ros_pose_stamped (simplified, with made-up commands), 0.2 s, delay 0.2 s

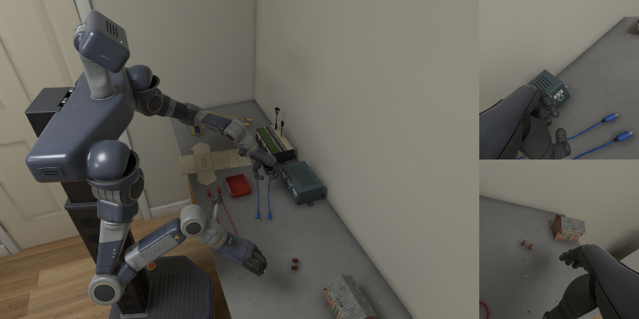R 398 -257 135, 14 13 -98, 92 -37 8, 96, tips 15 -12 123, 21 106 124, 4 106 125, -13 107 122, -28 104 102. L 512 102 112, 2 -23 -97, -100 9 -4, 9, tips 17 -30 106, 18 -65 108, 6 -43 74, -10 -40 66, -21 -39 60. Base. Camera 355 -824 1020, 4 76 -65, 100 -7 -1
right_pose: {position: {x: 0.3981, y: -0.2572, z: 0.1349}, orientation: {x: -0.823, y: -0.561, z: -0.093, w: 0.013}}
right_gripper: {position: 0.0960}
right_thumb: {thumb_x: 0.0150, thumb_y: -0.0120, thumb_z: 0.1231}
right_index: {index_x: 0.0211, index_y: 0.1057, index_z: 0.1242}
right_middle: {middle_x: 0.0040, middle_y: 0.1063, middle_z: 0.1253}
right_ring: {ring_x: -0.0125, ring_y: 0.1067, ring_z: 0.1216}
right_little: {little_x: -0.0281, little_y: 0.1044, little_z: 0.1022}
left_pose: {position: {x: 0.5118, y: 0.1023, z: 0.1116}, orientation: {x: 0.669, y: -0.734, z: 0.090, w: 0.070}}
left_gripper: {position: 0.0092}
left_thumb: {thumb_x: 0.0171, thumb_y: -0.0298, thumb_z: 0.1062}
left_index: {index_x: 0.0177, index_y: -0.0646, index_z: 0.1076}
left_middle: {middle_x: 0.0061, middle_y: -0.0433, middle_z: 0.0743}
left_ring: {ring_x: -0.0099, ring_y: -0.0403, ring_z: 0.0664}
left_little: {little_x: -0.0212, little_y: -0.0391, little_z: 0.0600}
base: {forward: 0.0000, left: 0.0000, turn_left: 0.000}

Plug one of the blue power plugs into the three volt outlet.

right_pose: {position: {x: 0.3802, y: -0.2825, z: 0.1249}, orientation: {x: -0.837, y: -0.529, z: -0.090, w: 0.108}}
right_thumb: {thumb_x: 0.0149, thumb_y: -0.0120, thumb_z: 0.1231}
right_ring: {ring_x: -0.0126, ring_y: 0.1067, ring_z: 0.1216}
left_pose: {position: {x: 0.5207, y: 0.0480, z: 0.0476}, orientation: {x: 0.666, y: -0.735, z: 0.085, w: 0.093}}
left_gripper: {position: 0.0094}
left_thumb: {thumb_x: 0.0172, thumb_y: -0.0297, thumb_z: 0.1069}
left_index: {index_x: 0.0172, index_y: -0.0650, index_z: 0.1079}
left_middle: {middle_x: 0.0066, middle_y: -0.0435, middle_z: 0.0738}
left_ring: {ring_x: -0.0099, ring_y: -0.0405, ring_z: 0.0665}
left_little: {little_x: -0.0209, little_y: -0.0398, little_z: 0.0595}
